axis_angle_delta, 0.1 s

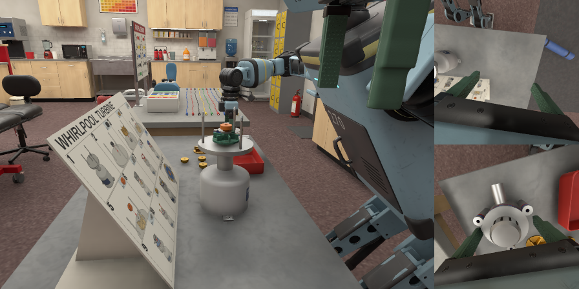R 396 -413 67, 0 0 -100, -14 99 0, 108. L 295 418 348, 0 0 -100, 0 100 0, 110. Base. Camera 408 682 375, 3 -95 -32, -100 -4 1

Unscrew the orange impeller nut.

right position: 0.0 0.0 3.7; rotation: -0.52 0.75 -0.41 0.1
left position: 0.0 0.0 0.0
